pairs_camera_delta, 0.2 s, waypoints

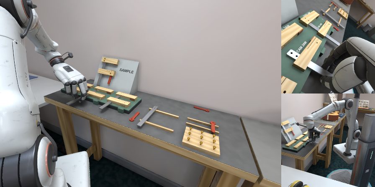R -339 23 746, -3 90 44, 90 22 -38, 14, tips 21 48 176, 34 83 178, 9 83 177, -14 61 79, -31 60 72. Base. Camera 392, 6 -91 -42

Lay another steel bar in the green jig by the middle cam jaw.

position x=+6 y=-5 z=+12 rotation rx=+0.5 ry=+0.0 rz=-0.1 grip=-13 thumb thumb_x=+4 thumb_y=+32 thumb_z=-12 index index_x=-3 index_y=-18 index_z=-7 middle middle_x=-1 middle_y=-15 middle_z=-7 ring ring_x=+0 ring_y=+0 ring_z=+0 little little_x=+1 little_y=+0 little_z=+0 | base forward=+0 left=+0 turn_left=+0.0
